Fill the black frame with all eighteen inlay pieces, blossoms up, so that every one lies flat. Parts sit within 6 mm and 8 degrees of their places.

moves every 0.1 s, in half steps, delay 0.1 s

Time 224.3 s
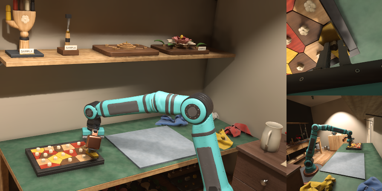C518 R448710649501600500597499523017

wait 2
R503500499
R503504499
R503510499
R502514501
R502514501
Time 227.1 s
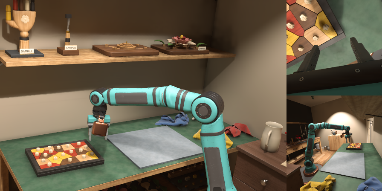C518 R456688645501600500597499523070

R544436476
R536452480
R526466486
R517478492
hold
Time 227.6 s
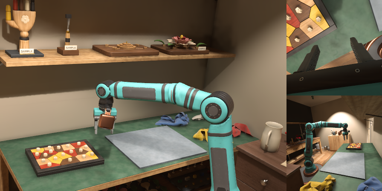C518 R463678641501600500597499523070

hold
hold
hold
hold
hold
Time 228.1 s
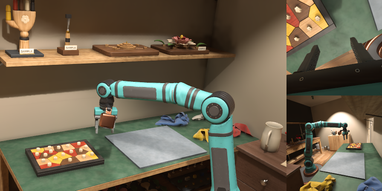C518 R463677640501600500597499523070

hold
hold
hold
hold
hold
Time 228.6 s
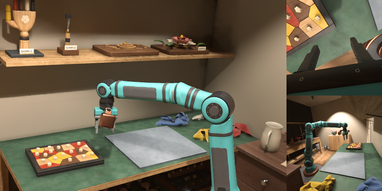C518 R463677640501600500597499523070

done
